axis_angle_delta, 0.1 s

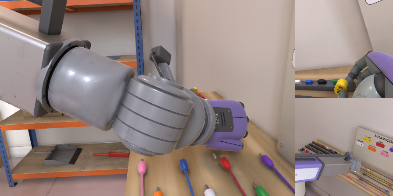R 759 176 46, -20 85 -49, 97 23 -1, 0, tips 18 36 104, 19 59 104, 7 33 78, -8 30 70, -17 31 63. Base. Camera 740 -242 212, -22 94 -28, 98 21 -5

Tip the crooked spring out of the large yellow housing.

position: 0.1 -0.1 -0.1; rotation: -0.97 -0.24 0.00 10.4; gripper: 0.0; thumb: 0.0 0.1 -0.1; index: 0.1 -0.3 -0.2; middle: 0.0 0.0 -0.1; ring: 0.0 0.0 -0.2; little: 0.1 0.0 0.0
base: 0.0 0.0 0.0
